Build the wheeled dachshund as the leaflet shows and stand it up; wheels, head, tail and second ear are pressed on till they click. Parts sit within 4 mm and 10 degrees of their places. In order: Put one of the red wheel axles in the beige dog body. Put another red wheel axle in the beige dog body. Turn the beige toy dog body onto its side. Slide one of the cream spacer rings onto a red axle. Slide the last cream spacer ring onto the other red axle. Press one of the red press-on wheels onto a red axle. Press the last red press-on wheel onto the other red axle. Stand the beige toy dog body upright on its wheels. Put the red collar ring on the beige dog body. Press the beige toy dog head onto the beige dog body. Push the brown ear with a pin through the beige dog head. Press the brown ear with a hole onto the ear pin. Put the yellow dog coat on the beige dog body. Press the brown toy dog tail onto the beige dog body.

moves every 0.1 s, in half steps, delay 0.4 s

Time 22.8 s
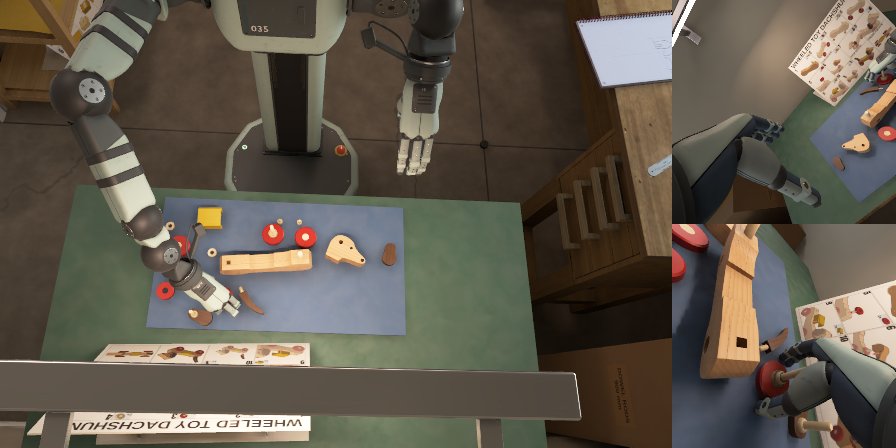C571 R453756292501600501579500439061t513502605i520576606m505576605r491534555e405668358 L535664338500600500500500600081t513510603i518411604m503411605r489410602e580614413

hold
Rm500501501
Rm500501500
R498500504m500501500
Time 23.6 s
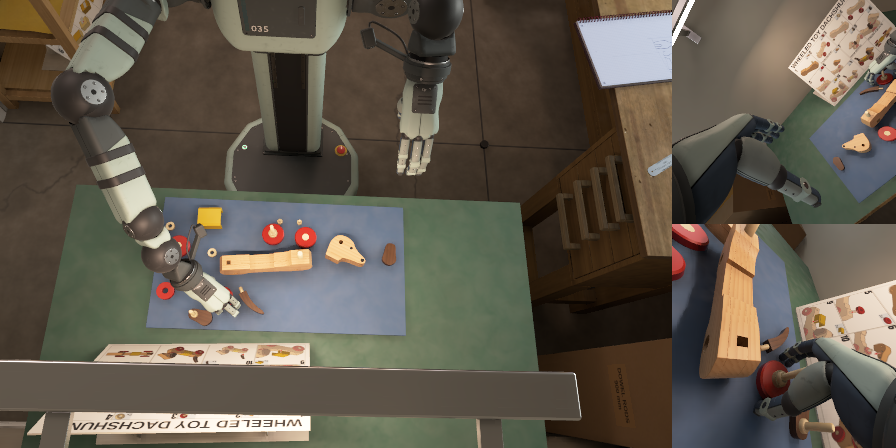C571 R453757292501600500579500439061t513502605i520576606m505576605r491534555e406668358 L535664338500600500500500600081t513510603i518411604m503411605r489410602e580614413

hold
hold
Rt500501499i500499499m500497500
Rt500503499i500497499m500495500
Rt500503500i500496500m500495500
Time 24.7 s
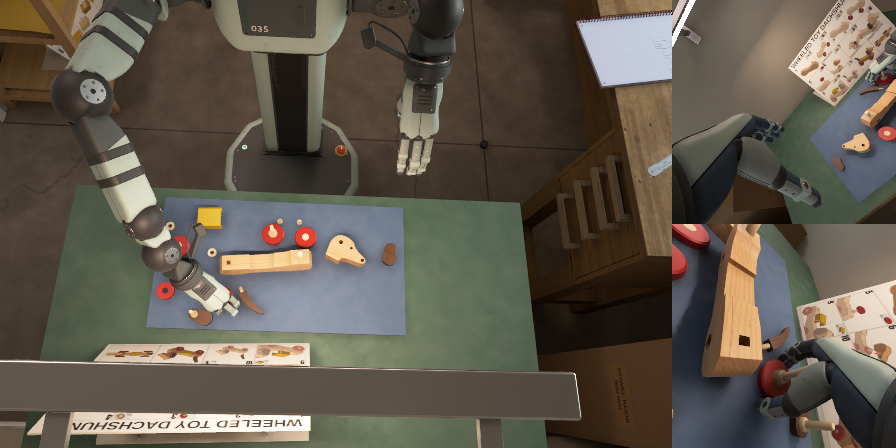C571 R453757292500600500579500439054t513506604i520572605m505572605r491534555e406668358 L535664338500600500500500600081t513510603i518411604m503411605r489410602e580614413

Rt500508500i500497500m500498500r500500499
R500494504t501514499i500494499m500496499r500500497
R500484504t501516498i499493499m500494498
R498478502498500500500
R494482500t501515498i499492499m500492498r500500498
R494488500m500492499r500500498
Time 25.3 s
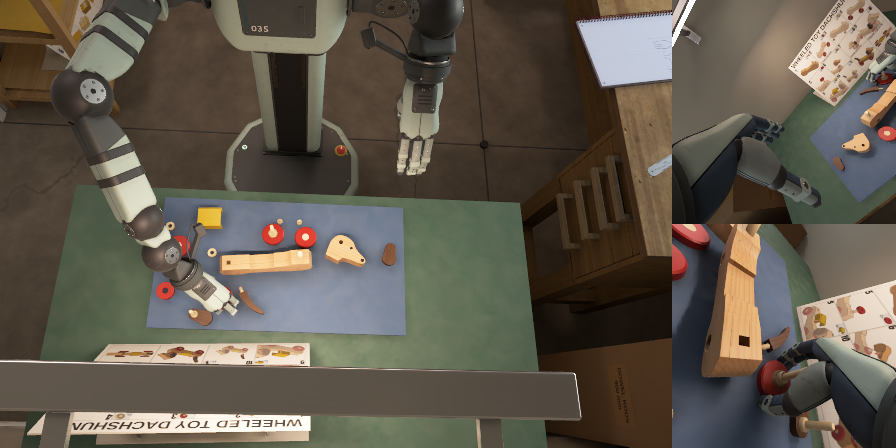C571 R453757292500600500579500439046t513509604i520567605m505568605r491534555e406668358 L535664338500600500500500600081t513510603i518411604m503411605r489410602e580614413

Rr500500498
R498498502
Rr500501498
hold
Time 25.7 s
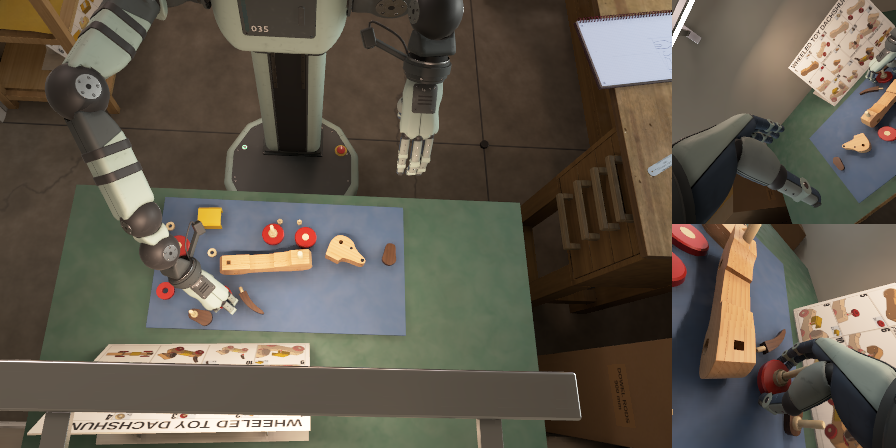C571 R453754292500600500579500439044t513511604i520567605m505568605r491534552e405665358 L535664338500600500500500600081t513510603i518411604m503411605r489410602e580614413

R500502502
R498508502r500501498
R498514502
R498516502
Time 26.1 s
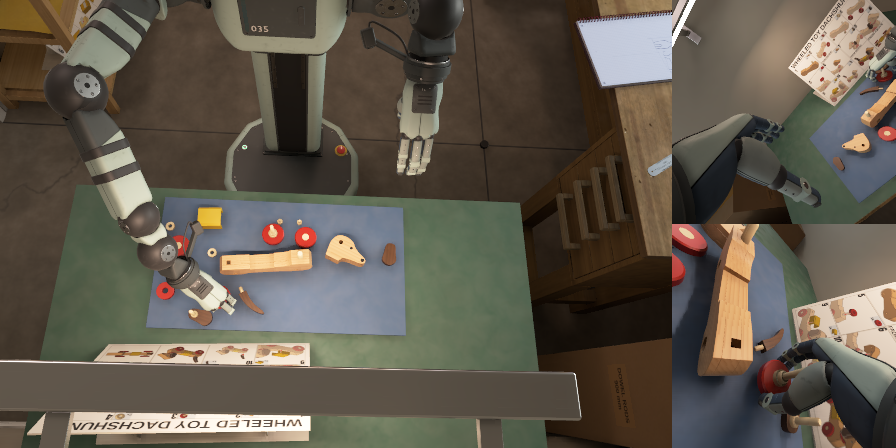C571 R452753292500600500579500439044t513511605i520567605m505568605r491534550e404665358 L535664338500600500500500600081t513510603i518411604m503411605r489410602e580614413

R500512502
hold
R500500502
hold
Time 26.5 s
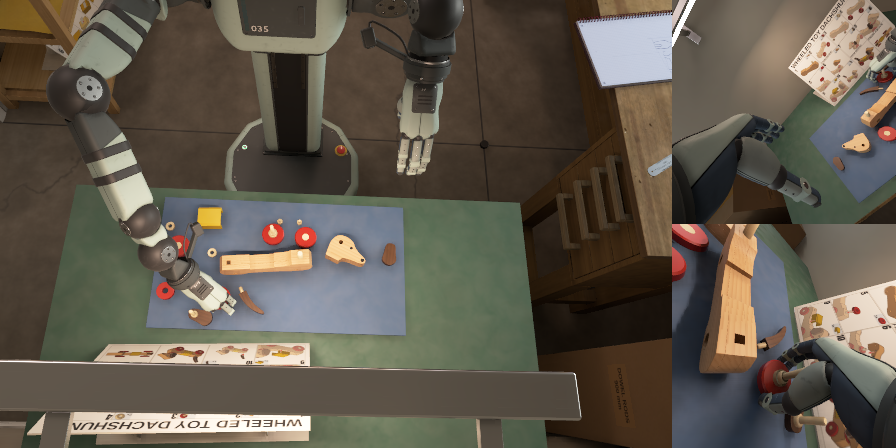C571 R452755292500600500579500439044t513511605i520567605m505568605r491536548e405666358 L535664338500600500500500600081t513510603i518411604m503411605r489410602e580614413

hold
Rt500509499i499495500m500495499
Rt500502500i500499500m500499500
Rt500499500i500501500m500501500
hold
Rt500499500i500501500m500501500
Ri500501500m500501500
Rt500496500i500504500m500504500
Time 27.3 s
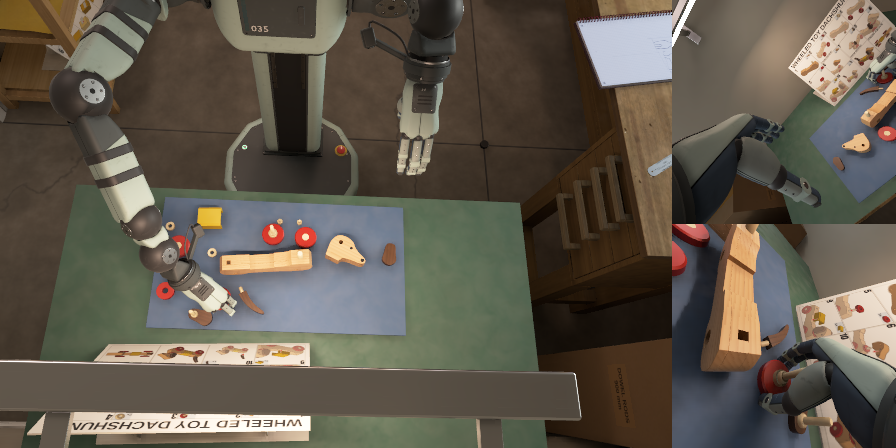C571 R452757292500600500579500439045t513510605i520567605m505568605r491536547e405668358 L535664338500600500500500600081t513510603i518411604m503411605r489410602e580614413

Rt500493500i500507500m500507500r500499503
Ri500507500m500507500r500498505
Rr500498505
Rr500499505
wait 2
Rr500500501
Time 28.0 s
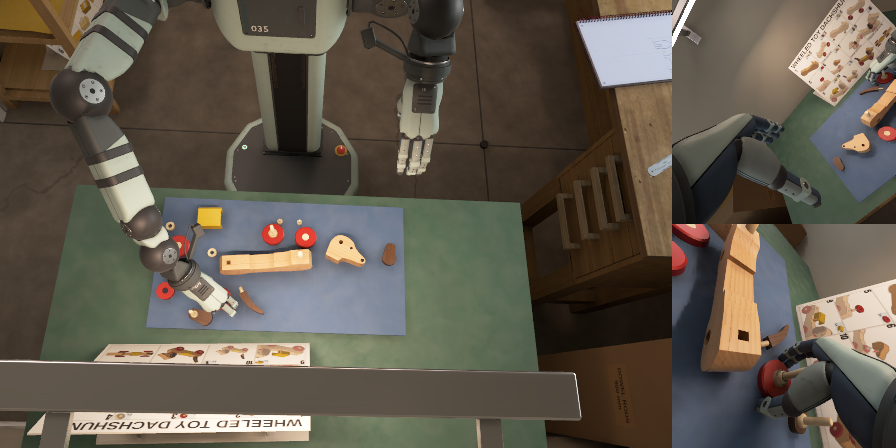C571 R452757292500600500579500439059t513503605i520575605m505575605r491534550e405668358 L535664338500600500500500600081t513510603i518411604m503411605r489410602e580614413

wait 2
R500490502
R500474502
R500456502
R498446504
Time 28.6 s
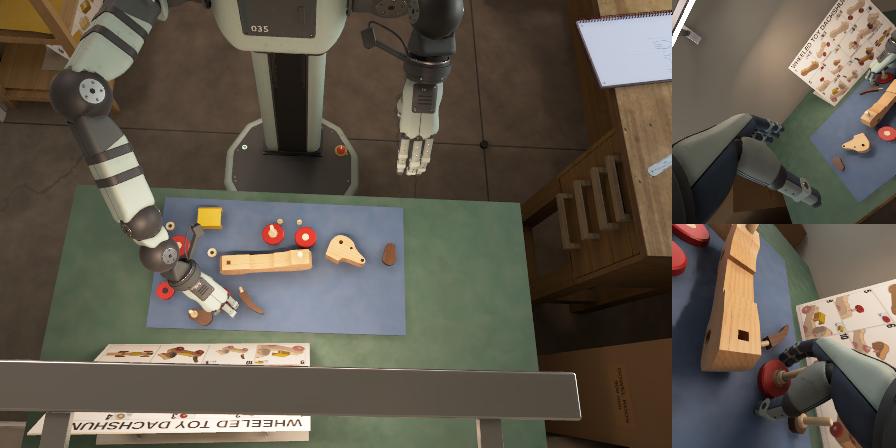C571 R452757292500600500579500439062t513502605i520576605m505577605r491533555e405668358 L535664338500600500500500600081t513510603i518411604m503411605r489410602e580614413

R502438510
R512434522502500500500
R528440540
R547460562
